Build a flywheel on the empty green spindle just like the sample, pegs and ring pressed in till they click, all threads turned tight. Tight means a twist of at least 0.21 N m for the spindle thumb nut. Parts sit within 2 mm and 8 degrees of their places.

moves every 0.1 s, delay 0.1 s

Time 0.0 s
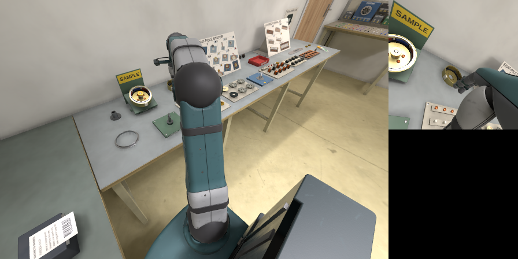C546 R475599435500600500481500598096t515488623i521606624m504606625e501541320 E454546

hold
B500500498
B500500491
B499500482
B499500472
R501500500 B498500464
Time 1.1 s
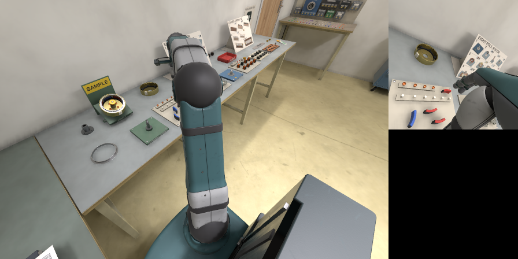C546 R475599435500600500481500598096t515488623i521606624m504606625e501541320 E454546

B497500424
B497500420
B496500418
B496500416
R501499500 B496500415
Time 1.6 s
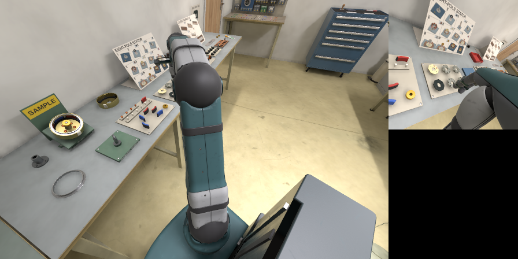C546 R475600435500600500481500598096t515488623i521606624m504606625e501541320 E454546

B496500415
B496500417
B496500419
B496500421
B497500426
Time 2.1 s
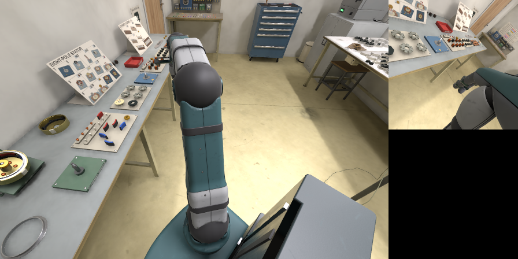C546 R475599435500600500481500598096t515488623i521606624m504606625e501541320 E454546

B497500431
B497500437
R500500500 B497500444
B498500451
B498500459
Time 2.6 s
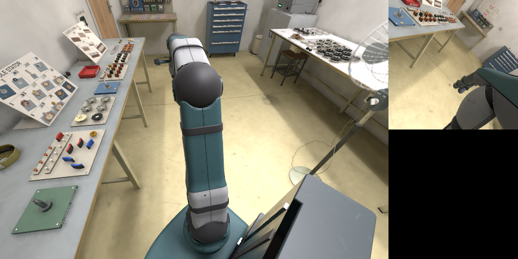C546 R475599435500600500481500598096t515488623i521606624m504606625e501541320 E454546

R500500500 B498500468
R500500499 B499500477
R499500499 B499500486
B501500494
B508500499
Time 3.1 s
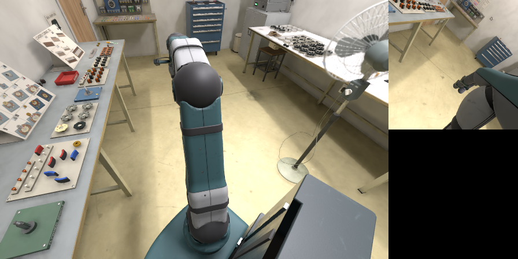C546 R475599435500600500481500598096t515488623i521606624m504606625e501541320 E454546

B519500499
B532500498
R499501501 B544500497
B554500496
B561500495
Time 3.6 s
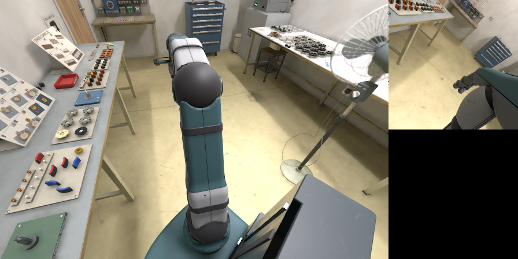C546 R475599435500600500481500598096t515488623i521606624m504606625e501541320 E454546

B565500494
B566500494
B564500494
B559500494
B551500494
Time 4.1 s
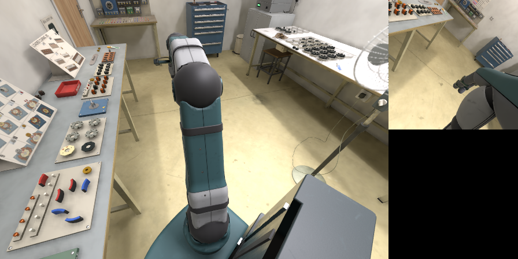C546 R475600434500600500481500598096t515488623i521606624m504606625e501541320 E454546

B541500495
B529500497
B516500498
B505500502
B500500511
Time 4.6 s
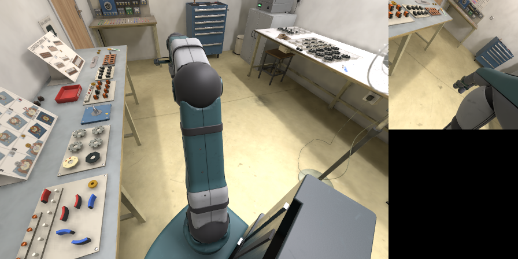C546 R475600435500600500481500598096t515488623i521606624m504606625e501541320 E454546

B499500524
R498500500 B500500537
B500500549
R499500500 B500500558
B499500566
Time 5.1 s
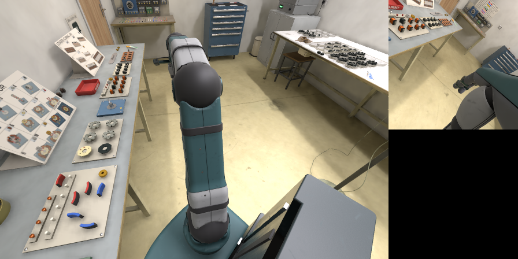C546 R474599435500600500480500598096t515488623i521606624m504606625e501541320 E454546

R499500499 B499500573
B500500577
B500500579
B500500579
B500500577
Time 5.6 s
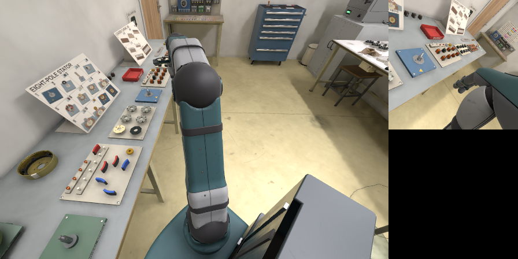C546 R474600434500600500480500598096t515488623i521606624m504606625e501541320 E454546

B500500573
B500500566
B500500557
R500500500 B500500547
B500500537
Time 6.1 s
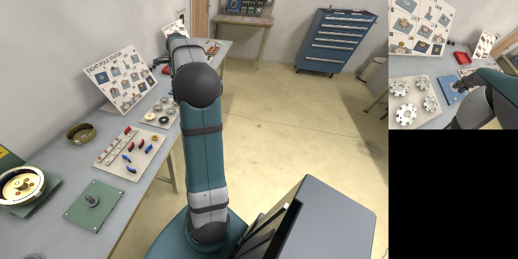C546 R474599434500600500480500598096t515488623i521606624m504606625e501541320 E454546

R501500500 B500500525
B500500511
R501500501
hold
hold
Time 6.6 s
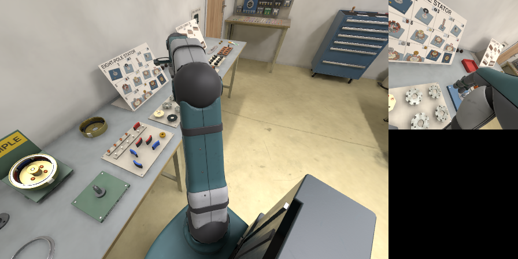C546 R475600435500600500481500598096t515488623i521606624m504606625e501541320 E454546

hold
E505501
E523504
E553508
E588514
E617518
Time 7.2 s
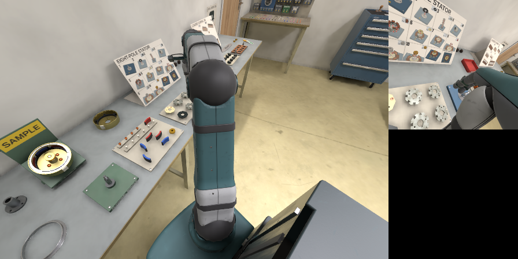C547 R511599436500600500498500600096t515488623i521606624m504606625e517541319 E464547

E636521
E642522
E635521
E614518
E582513
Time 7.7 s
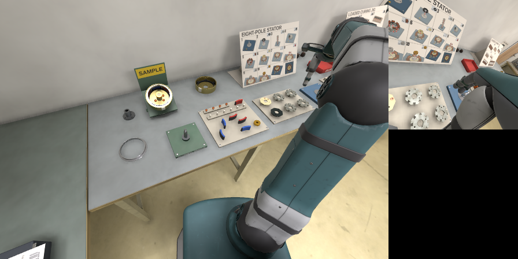C553 R641597382500600500563500578096t515488623i521606624m504606625e570539289 E505553

hold
hold
hold
hold
hold
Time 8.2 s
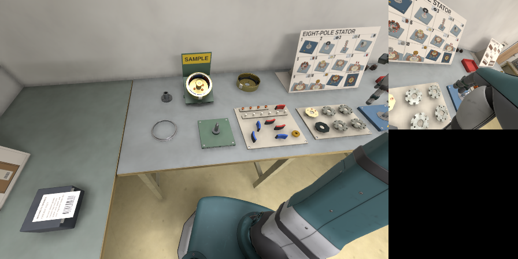C555 R663597358500600500575500566096t515488623i521606624m504606625e578538277 E514555

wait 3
Ri498500500m500487500
Ri496500500m500461491
Ri495500500m501443468
Rm502453454
Ri498500500m502476459
Rm501494478
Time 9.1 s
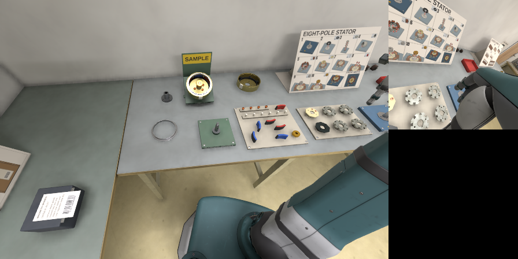C555 R663597358500600500575500566071t515488623i516604624m506544582e578538277 E514555

hold
hold
R483503501500498500500t500509501i499491501
R466505502500496500500t500511501i499489501
R453506502501494500500t500515501i500487501
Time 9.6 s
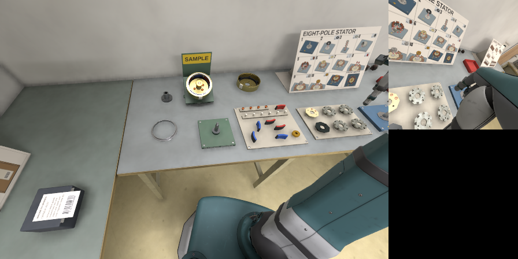C555 R656598358500600500573500569060t515495624i515597625m506544575e574536275 E514555

R448507502501494500500t500512500i500487500
R446508502501493501500t500513500i500487500
R444508503500492501500t500504500i500499500
R444509505500491501500t500513500i500490500m500500498
R444508507501491501500t500504500i500495500m500500499
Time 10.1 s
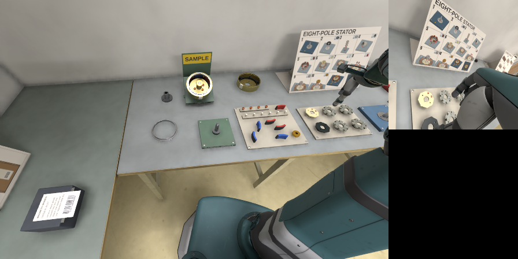C555 R629602359500600501563499578039t515510625i515585625m506544574e560531266 E514555

R444507508501491501500i500495500
R443507509500490501500t500509499i501490499
R443507510500489501500t501522496i502479496m500500497
R443507510500489501500t500499500i500502500m500500501
R442506510501488501500
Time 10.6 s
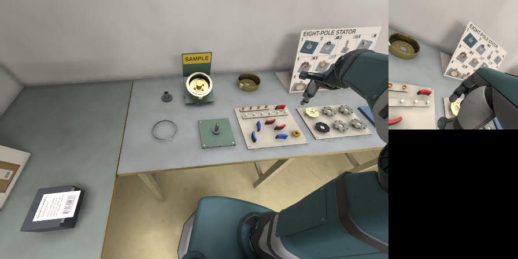C555 R600606363499600502547498588012t516527623i516566624m506544572e553529258 E514555

R442506510501488501500m500500502
R442506510500488501500
R442507510500488501500
R441507509500487501500
R441506508501487501500
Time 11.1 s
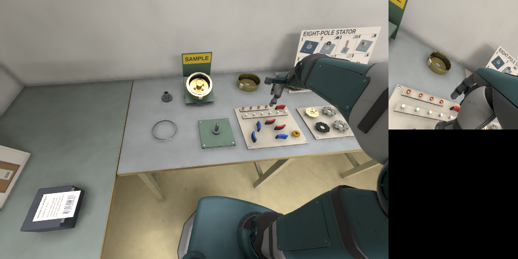C555 R572610367498600503526498596032t515514624i515579625m506544574e550529255 E514555

R441507507501488501500
R441507507500488502500
R441507507500487502500
R441506508501487501500
R441507508501488501500
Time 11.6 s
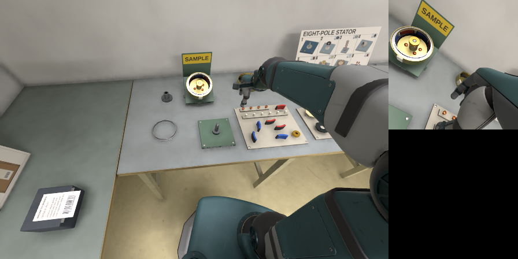C555 R543613370496600503504497600032t515514624i515579625m506544574e549529257 E514555

R440507508500488502500
R441508508500488502500
R441508508500489501500
R441509509501489502500
R441509510501490502500t500502500i500499500
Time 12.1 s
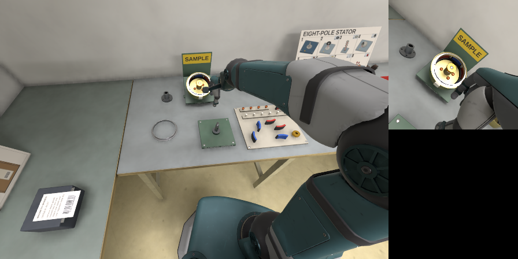C555 R514618374494600502483497598032t515514624i515579625m506544574e545531267 E514555

R443508513500491502500t500507500i500495500m500500499
R445508518500492501500t500502500i500499500m500500501
R450508527501493501500i500499500m500500501
R455508534501495501500i500501500m500500501
R458507539500497502500
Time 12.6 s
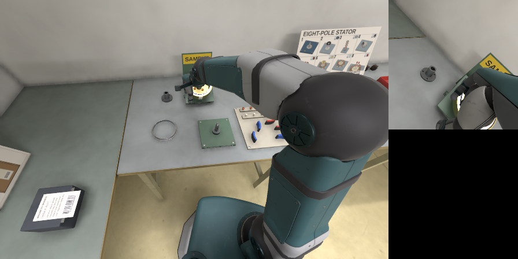C555 R489622386493600501470497595028t515517624i515577625m506543575e536536284 E514555

R458507540500498502500
R459507540501498501500
R461508540501497501500
R464512538
R469517532501499501500
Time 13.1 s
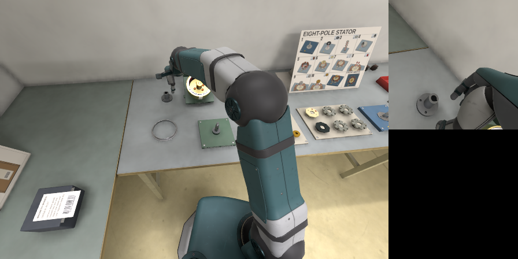C555 R468626406491600500465497594029t515517624i515577625m506543575e524552303 E514555

R480522521
R491524511502500501500
R497517504
hold
R500501500500500500500
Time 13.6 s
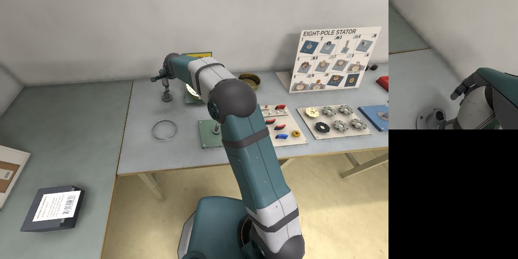C555 R463635412490600501465496594029t515517624i515577625m506543575e520559310 E514555

hold
hold
hold
R499502499505492495500t500501500
R498504497509482489500t500505500i500495500m500500499
R497505495512476484500t500502500i500498500
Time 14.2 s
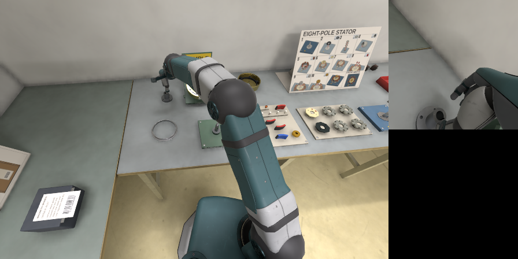C555 R462636411495600505457494590028t515517624i515577625m506543575e519559309 E514555

R497507494514473482500t500506499i500494499
R497509495514474482500t500501500i500499500
R498510495513476484500m500500501
R499513496509484489500t500498500
R499514497505492494500t500504500i500496500
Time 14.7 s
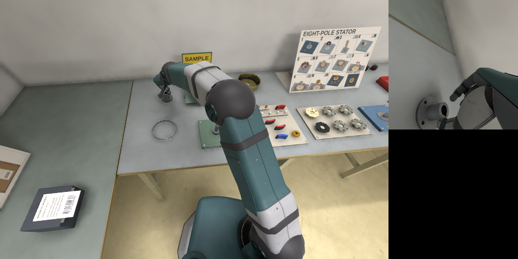C555 R462640410517593531421494561023t515521624i515574625m506543574e518558307 E514555

R500510499502497498500i500495500
Ri500495500
Rt500504500i500495500
Rt500503500i500495500
Rt500503500i500495500
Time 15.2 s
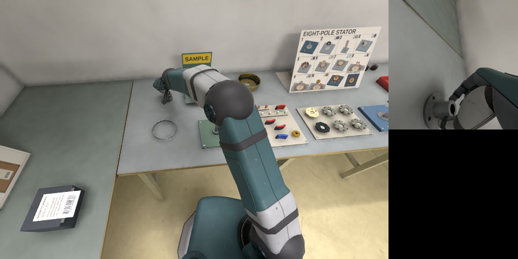C555 R462643410518592535418495557015t515525624i515568625m506543575e518558308 E514555

Rt500499500i500495500
Rt500503499i500496499
R500500500t501510498i501490497m500500497
R500500500t501518496i502485495
R500500500499501500500t502519495i503484494m500500497
R500499501494507504500t502519494i503483494m500500497
R501499503490514509500m500500497
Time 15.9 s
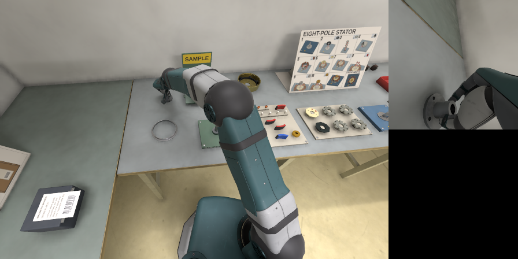C555 R462643410518594530420496560011t515527624i516564625m506544571e517559308 E514555

R502499504487521513500t502518495m500500497
R503499503485526516500m500500497
R503499503486529519500
R504499502488529519500m500500497
R504500501492525518500
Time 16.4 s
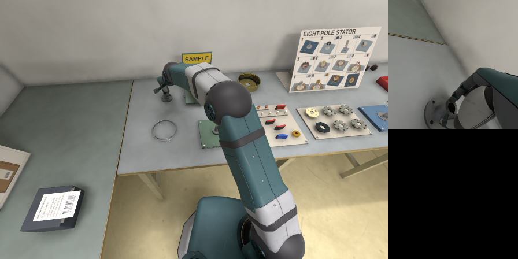C555 R462643410496600503457496590011t514528624i516564625m506544567e519561311 E514555

R503500501495520515500t502514496i501487496
R502500500497511508500t501505499i500495499m500500501
R501500500499504503500t500499500i500501500
Rt500497500i501503500
Rt500495500i501505500m500500501
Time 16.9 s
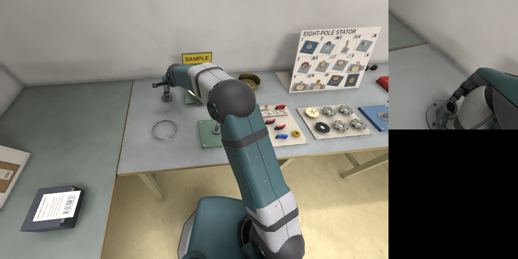C555 R463643410482598500475495597014t514526624i516566625m506544567e520560310 E514555

Rt501493500i500508500m500499503
Rt501495500m500500505
Ri499504500m500500506
hold
hold
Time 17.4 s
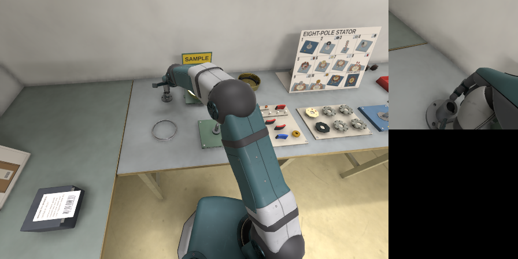C555 R463643410482598500475495597024t515520624i515574625m506543573e520560310 E514555

Rm500500501
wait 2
R498499500503487490500
R496499499507475481500
R495500498511469478500
R496500497514469479500
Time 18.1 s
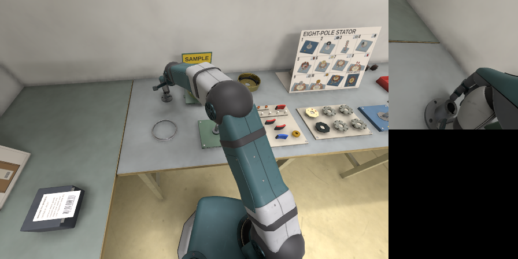C555 R462643410502600507447495585024t515520624i515574625m506543574e518561310 E514555

R497500496516470481500
R498501496517473483500t500505500i500495500
R499501497512483489500
R499500498505493496500i500495500
Rt500503500i500495500
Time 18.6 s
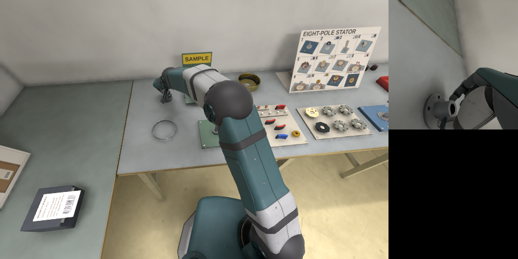C555 R462643410518593533419495558017t515524624i516569625m506543574e517559308 E514555

Rt500503500i500495500
Rt500503500i500495500
Rt500504500i500495500
Rt500502500i500497499
Rt501509498i501491497m500500499
Rt501515496i502485495m500500497
R501500500499501501500t501518495i502483494
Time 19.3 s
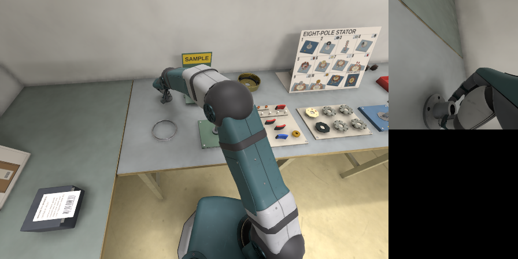C555 R462643410518593533419495558012t515527624i515564625m506543573e517559308 E514555

R501499501495507504500t501518495i502482494m500500497
R501499503490514508500i503482494m500500497
R502499504487521513500m500500497
R503499503486526516500t502518495m500500497
R503499502487528518500
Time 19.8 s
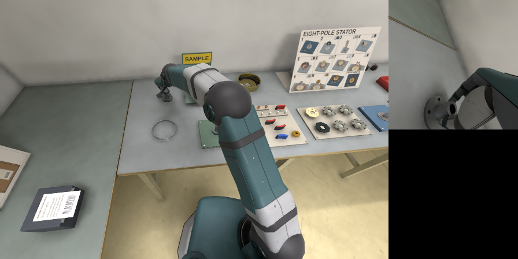C555 R462643410508599512439495579011t514527624i515563625m507543568e518561310 E514555

R504500502489528519500t503518495m500500497
R504500501492524517500
R503500500494519514500t503514496i502487496
R501500500497511509500t501505499i501496499m500500501
Rt500499500i500501500m500500502
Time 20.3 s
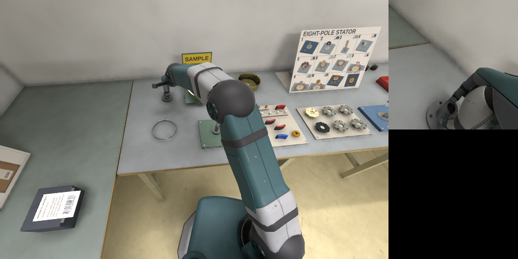C555 R462643410482598500475496597012t514527624i515564625m507543565e519560310 E514555

R501500500t500497500i500503500
Rt500495500i500505500
Rt501493500i500509500m500500502
R500500500500500500500t501495500m500501504
Rt501498500i500504500m500500506
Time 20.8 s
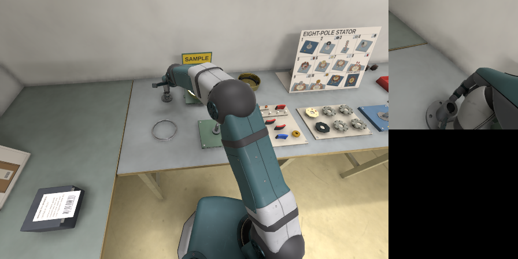C555 R463643410482598500475495597023t515520624i515573625m507544569e520560310 E514555

hold
hold
Rm499500502
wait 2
R499500500502492493500
R498499499505483487500
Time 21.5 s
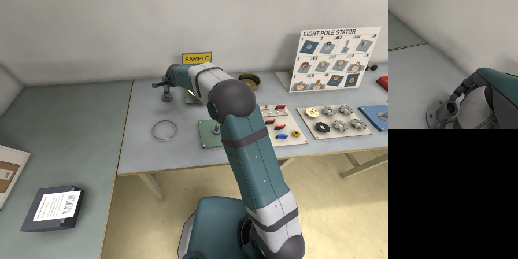C555 R463643410483599500474495596024t515520624i515574625m506543574e519560310 E514555

R497500498506479485500
R497499498507480486500t500505500i500496500
R499500499504487491500
R500499500i500496500
Rt500504500i499496500
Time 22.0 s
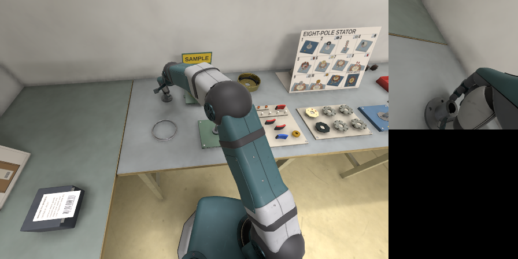C555 R462643410504600507446496584018t515524624i516571625m506543574e518561311 E514555

Ri499496500
Rt500504500i500495500
Rt500499500i500495500
Ri500495500
Rt501506499i501494499m500500499
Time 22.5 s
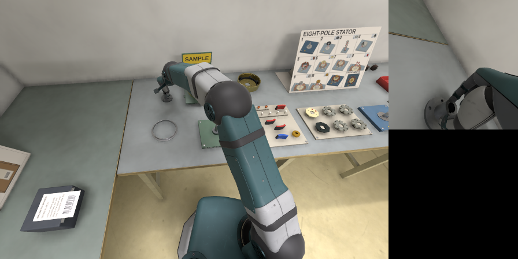C555 R462643410504600507446496584014t515525624i515565626m506543574e518561311 E514555

Rt501515496i502489496m500500497
R500500500500501501500t502521494i503484494
R501500500498507505500m500500497
R502500501495513509500i502483495m500500497
R503500501494516512500t502518495m500500497
R502500501495515511500m500500497
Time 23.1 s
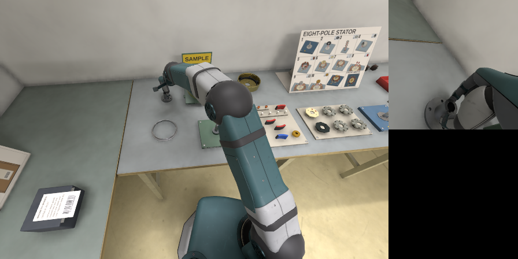C555 R462643410493600502461496592011t515528624i516565625m506544569e519561311 E514555

Rt502515496i502486495m500500497
R500499500500499500500t502509498i501491497m500500497
R500499500501497498500t502507499i501493498m500500497
R500499500501498499500m501500497
hold
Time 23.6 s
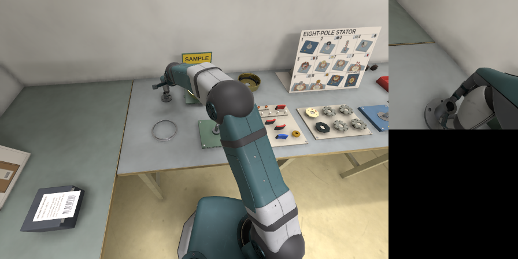C555 R463643410490599501465496593012t516527624i515565625m506544565e519561310 E514555

Rm500501498
hold
hold
R500487498
R501473494
R506468481500499500500t500509498i501492498
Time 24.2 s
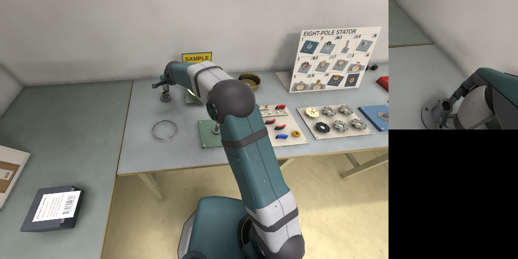C555 R463638409490599501464495593005t517533623i516560624m506545563e520558308 E514555

R510473467i500496499
R514478456500498500500t499505499i500495499
R516481452t499498502i499502502m500499512
R520484452t499498502
R524486454t499499502i499502502
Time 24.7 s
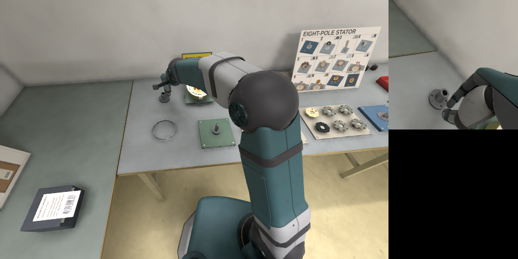C555 R470626388490599502463494593000t515535624i516558625m506543572e528541290 E514555

R520490466t500504501i500497501
Rt500505500
Rt500506500i501494500
R500501500t500505499i501494499
Rt500508498i501492498m500500499
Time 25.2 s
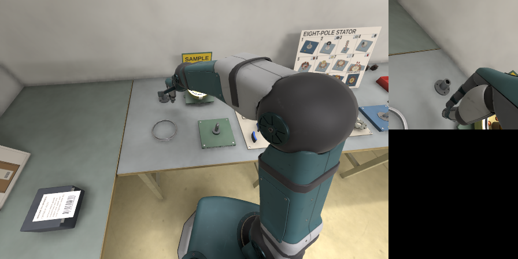C555 R475624379490599501463495593000t515541625i516554626m506543575e533536282 E514555

Rt501514495i502486495m500500497
Rt501509497i502492497
R498500505500501501500t501505498i501496498
R492501516500502502500t500492500i499508500m500499500
R487503528499503502500t500477501i498522501m500500502
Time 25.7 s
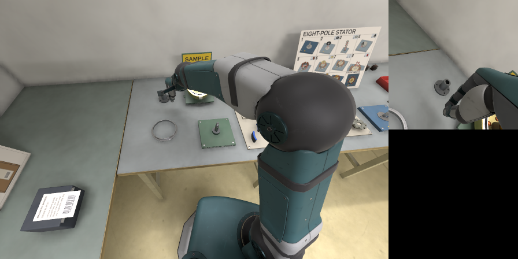C555 R474624382489599502464494593000t515542624i517554625m506543572e531538285 E514555

R484505537498505503500t500472500i498526500
R485505542499506504500t500492500i499506500
R486505544499506504500t500491499i500508499m500500501
R488507542499506504500i500503500
R491513535500505503500i500506500
